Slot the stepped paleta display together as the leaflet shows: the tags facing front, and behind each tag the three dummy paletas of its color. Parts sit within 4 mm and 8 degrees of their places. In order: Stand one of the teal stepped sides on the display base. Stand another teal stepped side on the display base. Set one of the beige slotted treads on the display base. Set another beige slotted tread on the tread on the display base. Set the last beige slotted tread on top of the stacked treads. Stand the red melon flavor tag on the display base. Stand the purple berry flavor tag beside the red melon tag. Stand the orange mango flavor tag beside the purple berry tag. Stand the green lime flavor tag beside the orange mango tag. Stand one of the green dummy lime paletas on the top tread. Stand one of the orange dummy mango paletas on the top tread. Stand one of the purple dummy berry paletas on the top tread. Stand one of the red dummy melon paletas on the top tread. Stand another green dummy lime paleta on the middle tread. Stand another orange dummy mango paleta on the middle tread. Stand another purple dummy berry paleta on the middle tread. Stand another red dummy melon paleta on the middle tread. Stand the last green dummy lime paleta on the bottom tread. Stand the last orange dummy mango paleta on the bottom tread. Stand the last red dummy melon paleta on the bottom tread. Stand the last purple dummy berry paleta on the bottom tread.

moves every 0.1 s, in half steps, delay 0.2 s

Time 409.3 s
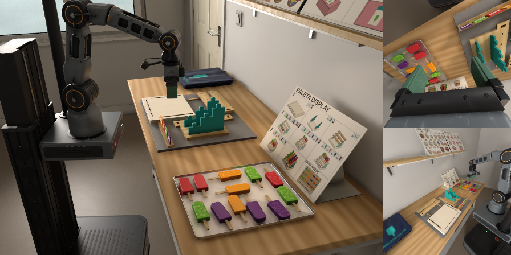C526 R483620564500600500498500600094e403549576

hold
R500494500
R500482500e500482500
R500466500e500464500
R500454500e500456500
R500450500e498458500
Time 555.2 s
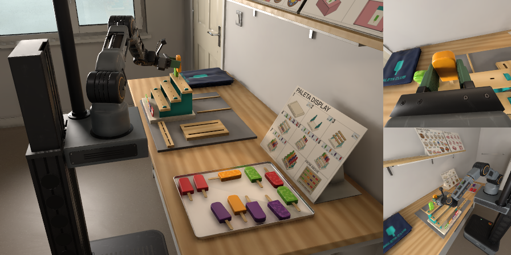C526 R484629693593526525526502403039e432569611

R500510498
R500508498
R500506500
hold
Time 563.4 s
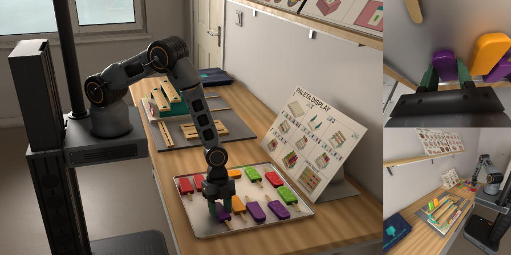C526 R525690473510596476593499536040e484568506

R500500500500500500490
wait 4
R500480500
R500464502
R497468514502504500500
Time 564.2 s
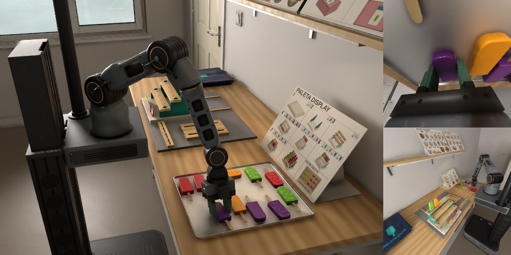C526 R525689473510597476593500536039e485569506

R494478527502508502500
R488480549499512504500
R481476572499518506500
R479470594497522505500
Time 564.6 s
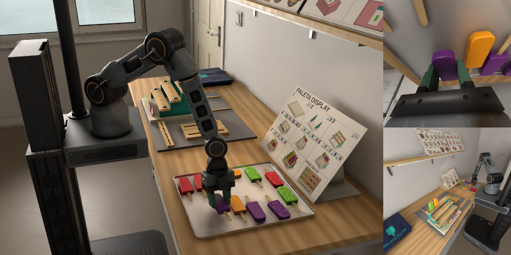C526 R524683477508597476595500532039e482563509

R475466609495522505500
R472464615493522503500
R472462617490520500500
R474462615487516495500
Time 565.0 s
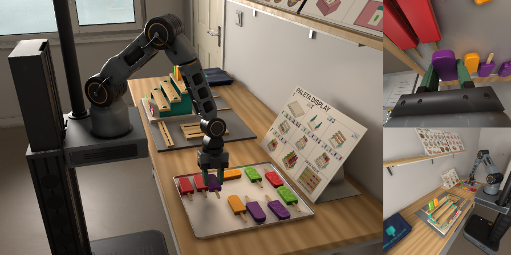C526 R519676499501596473598504517039e481555522

R476462617486512491500
R476462616485508485500
R478462618486506481500
R478462616489502475500
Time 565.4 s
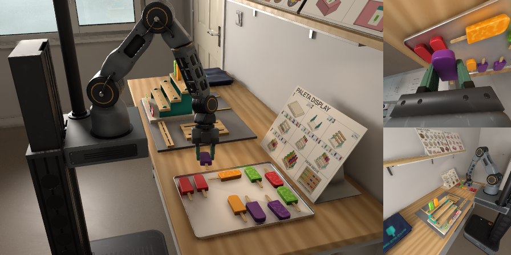C526 R513668525503593463600499505039e476547540

R480462616492500470500
R481462619495500466500
R483462621500498461500
R483464621507498458500
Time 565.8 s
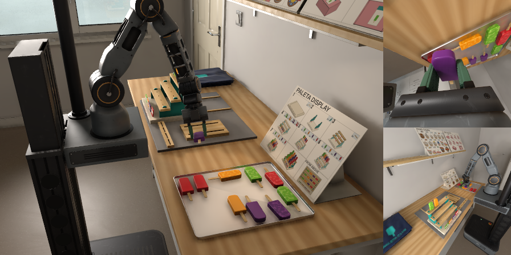C526 R508659551521587456598479504039e465540556

R483462623515500456500
R485462623522500455500
R484462625527502457500
R481462629536504456500
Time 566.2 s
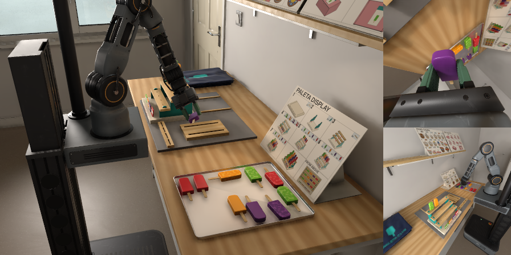C526 R504650578547580462586450501039e453537567

R482460627541506460500
R482460627547508463500
R481462623550508465500
R481466619552510468500
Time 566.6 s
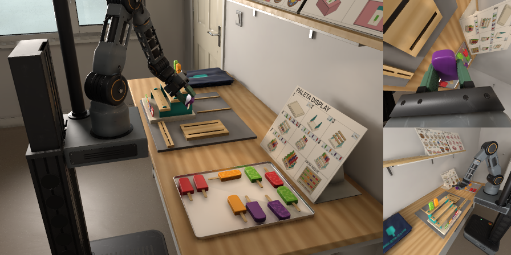C526 R500642605569569480566428480039e444537573

R480464616555510473500
R481464612558510475500
R482466607559510480500
R483468603559508484500
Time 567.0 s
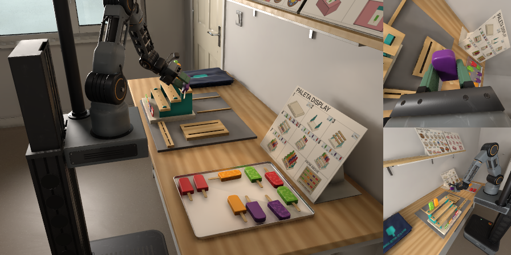C526 R495634631583556499547430446039e439540580

R481468600558508486500
R482468598560508488500
R482470596560508488500
R486478587555506491500
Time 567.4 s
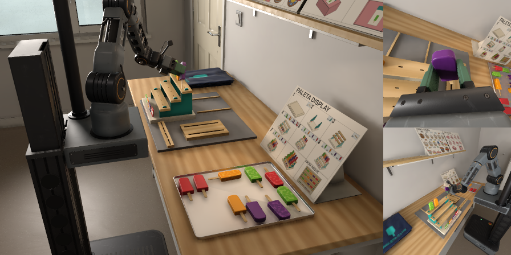C526 R491626654589543515535456417039e436544588

R488488577550504494500
R495500564542504496500
R500512551529504496500
R503524533517504497500
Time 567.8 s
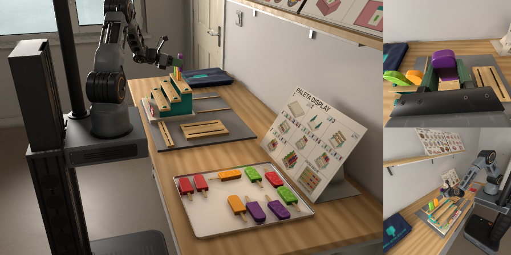C526 R487622672592530525529491405039e434550596

R507528518
R505518505502500500500
R502506500
hold
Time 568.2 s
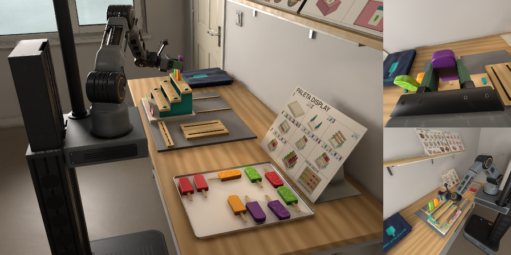C526 R488627679593526526526501404039e434558603

hold
R500502498
R500504498
R500506500
R502508500
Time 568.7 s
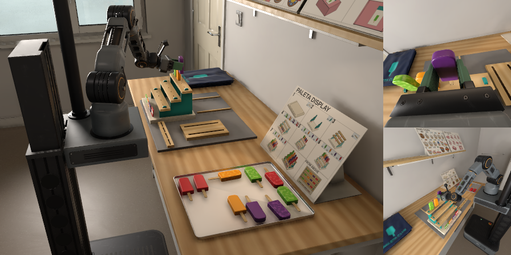C526 R488628678593526526527502404039e434558603

R500508498498500500500
R500506498
R500506500
R500506500
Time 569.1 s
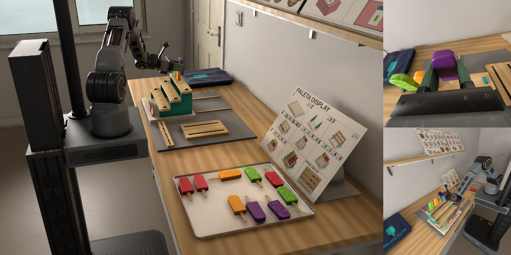C526 R488629678593526526527501404039e434559604

R500506500
R500508500
R498512500
R498510500
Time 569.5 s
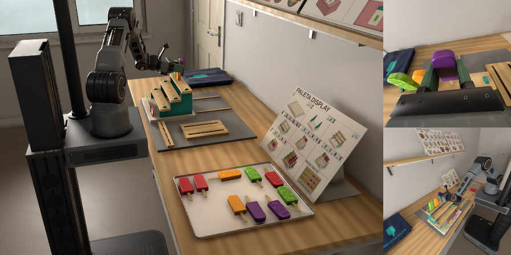C526 R488631679593526526527501404039e434560605

R500506498
R500504498
hold
hold
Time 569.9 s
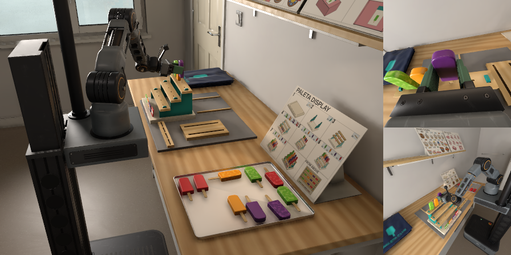C526 R488633679593526526527501404039e435561606

hold
R498512500
R498524500
R500530500
R500528500
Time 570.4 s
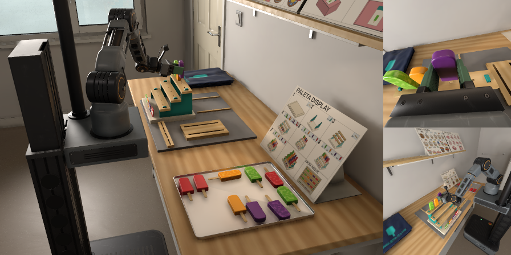C526 R488634678593526526527501404039e435562606

R500524500
R498516500500500500510
R498510500500500500509
hold
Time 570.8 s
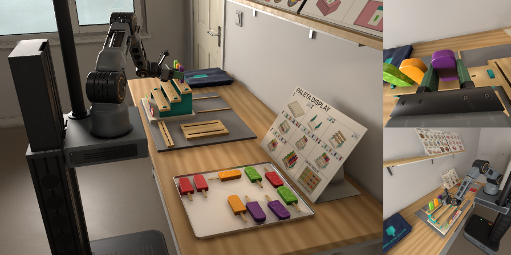C526 R488640679593526526527501404039e435566609

hold
R498498498
R481494494
R462488488
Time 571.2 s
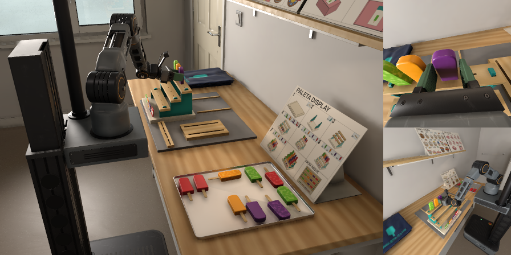C526 R488641679593526526527501404049e435567609

R454486486
R458490485498500500500
R473496480490498500500
R488502471480494500500
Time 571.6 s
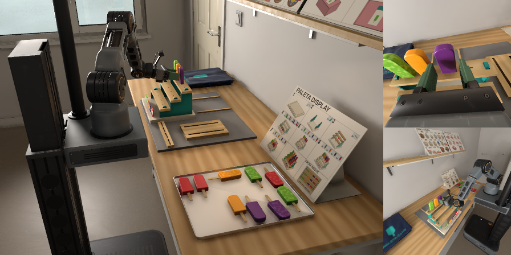C526 R481639677593526526527501404048e431564608

R501506457471494502500
R509514445460494504500
R516518432452494504500
R518522422445492507500
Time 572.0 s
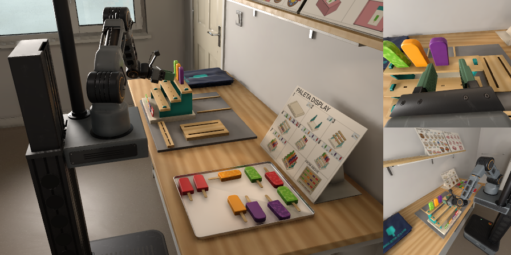C526 R478640670592530525530487405048e429559605

R519522416443490509500
R520524412443490509500
R519524410445490511500
R519524408444490515500
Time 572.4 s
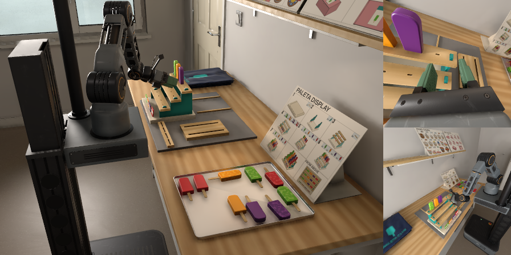C526 R481644654589542517538453420048e432553599

R520526402443488517500
R521526400445488519500
R521526398446488522500
R522528394448488524500
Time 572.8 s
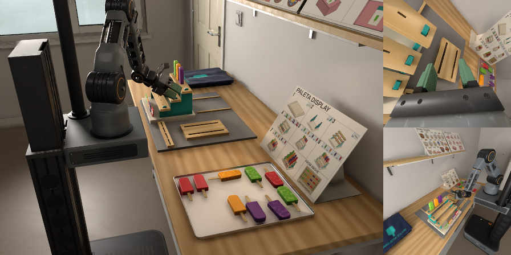C526 R486650633583555504550429450048e437548593

R522528392451490529500
R521530388452490533500
R520530384456492536500
R521530380459494539500
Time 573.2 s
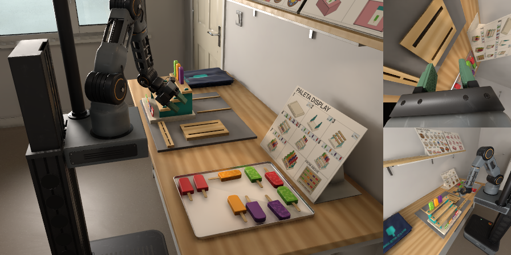C526 R491657610572568487566427485048e444545587

R521532378465496542500
R519530381473498541500
R519530379481500543500
R520530384487502542500
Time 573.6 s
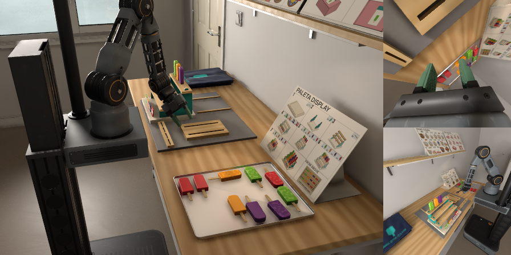C526 R496664583552579468585448509048e454544579

R520530386496504540500
R520530386501504535500
R522530386506502530500
R524530386511502527500
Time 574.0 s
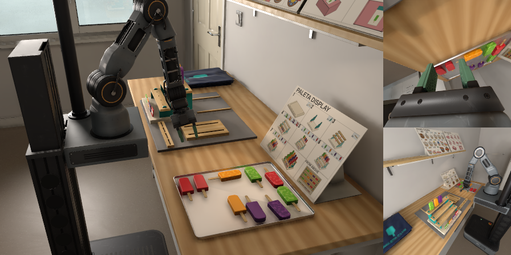C526 R500670557525588459597478512048e469545566

R525530389514500521500
R524530393516496513500
R522524406512494509500
R520520424509494504500
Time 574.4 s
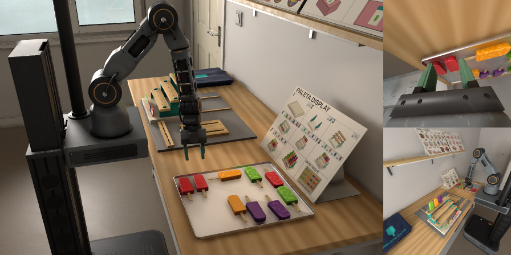C526 R506677532506594466599497511048e479549547

R518514444506494501500
R512510462504496501500
R506504481502498498500
hold
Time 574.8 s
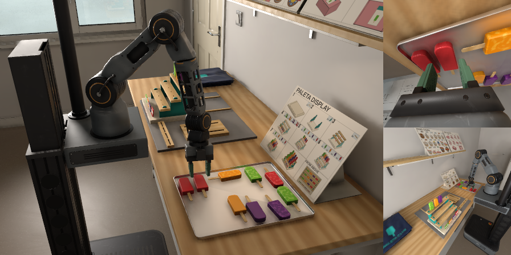C526 R510682514504596474599500515048e483554532

hold
hold
R502500500500500500496
hold
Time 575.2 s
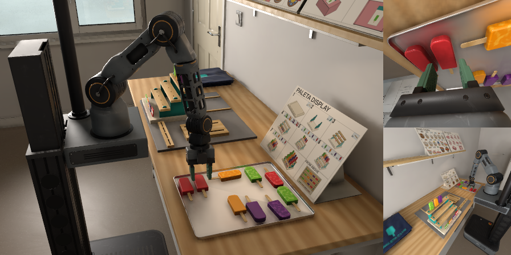C526 R510683511504597475599500516048e483554530

hold
hold
hold
hold
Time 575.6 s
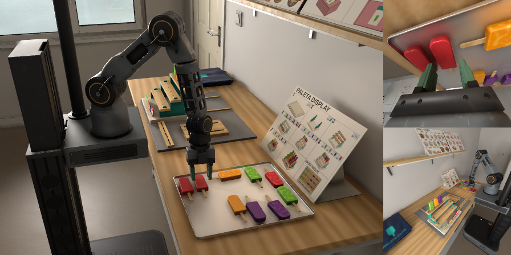C526 R511683511504597475599500516048e483554530

hold
R500502502500498500500
R499504506500496500500
R496506507500494500500
R496508507500494500500
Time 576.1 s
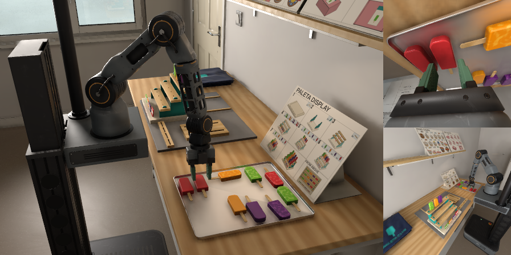C526 R511683512505597475599500517044e483554530

R498508508500496500500
R499508506500496500500
R499510504
R500512502
